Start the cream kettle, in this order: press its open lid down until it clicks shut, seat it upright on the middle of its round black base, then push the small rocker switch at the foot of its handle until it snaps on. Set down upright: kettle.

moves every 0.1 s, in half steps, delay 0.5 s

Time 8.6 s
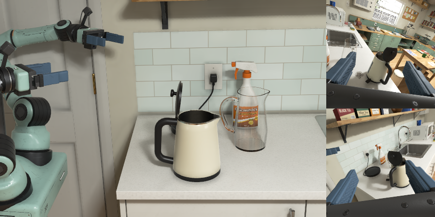C522 R425604579579507561561500421094e309628548 L452610685584507446447487416094e330624718

hold
L502498496
L510490489501498498500
L524476472503496495500e518474491
L542460449503492490500e530454482
L558452426505488489500e548434473
L574454405505484489500e561424464
L584466388507482495500e576418461
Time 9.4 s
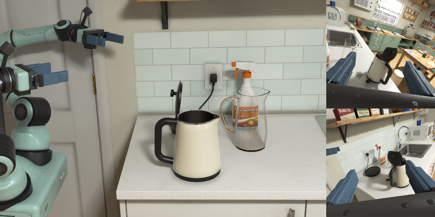C522 R425604579579507561561500421094e309628548 L452610685584507446447487416094e330623718

L590492378507480499500e589416454
L590524373509476509500e600420450
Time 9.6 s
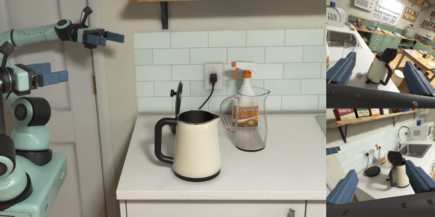C522 R425604579579507561561500421094e309628548 L454608683584506447448488416094e332620717

L579558377511474517500e603428448
L567588384516474526500e608438448
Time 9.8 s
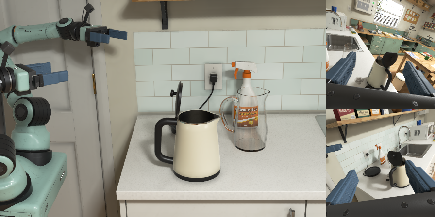C522 R425604579579507561561500421094e309628548 L457605679586504449449490414094e334617716

L549604399517478529500
L529608418518482530500
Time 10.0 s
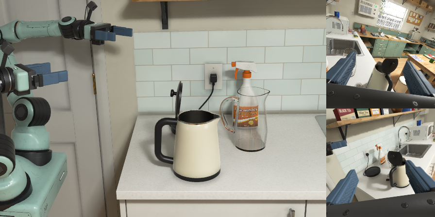C522 R424604579579507561561500421094e309628548 L464601670588503453453493412094e340611712

L512598437517486529500
L502580456515488523500
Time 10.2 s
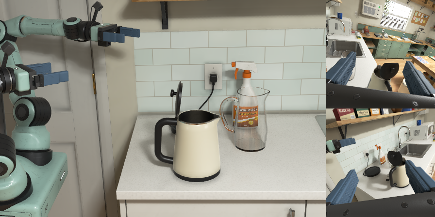C522 R425604579579507561561500421094e309628549 L473602658592506460460494408094e352601706

L500554473510492516500
hold
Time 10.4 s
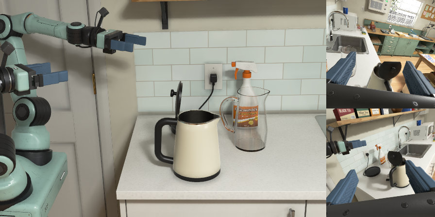C522 R425604579579507561561500421094e309628549 L478608650593513466466495406094e356598704

hold
hold
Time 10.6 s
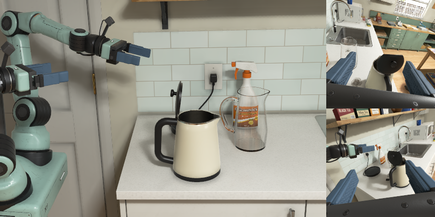C522 R425605579579507561561500421094e309628549 L481617642593522472472498404094e364595700

hold
hold
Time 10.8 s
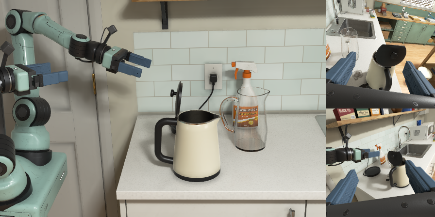C522 R425604579579507561561500421094e309628548 L481624638592530477475500403094e369593698

L514506489501498507460
L527512478502494514460
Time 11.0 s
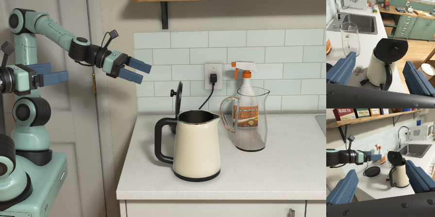C522 R425604579579507561561500421094e309628548 L481627637592534479477501403094e372593697

L546524458503488524460
L560532445503484533460
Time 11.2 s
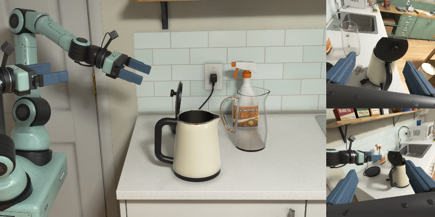C522 R425604579579507561561500421094e309628548 L481628636592534479477501403094e372593697

L569538436503480538460
L572540434504480540474
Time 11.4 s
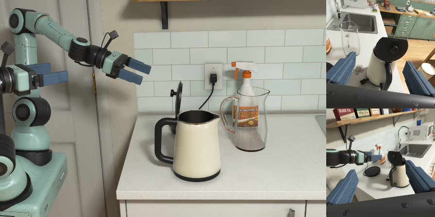C522 R425604579579507561561500421094e309628548 L481628636592534479477501403094e372593697

L573536441504482536500
L577528452504486531500
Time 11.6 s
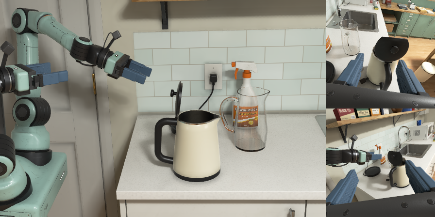C522 R424604579579507561561500421094e309628548 L484628635590538481479501402054e375592696

L583520471503492524500
L587516484502496519500
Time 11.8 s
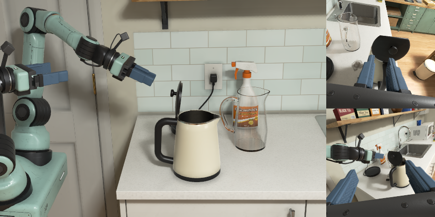C522 R425604579579507561561500421094e309628548 L489631630587547486484500401014e383592692

L590524492501500516500
L588528496500500513500
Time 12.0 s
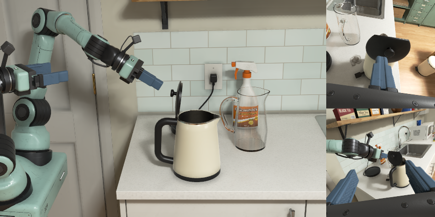C522 R425604579579507561561500421094e309628549 L495634625582557491490500401000e394592687

L582534497502500514500
L574538495502500514500
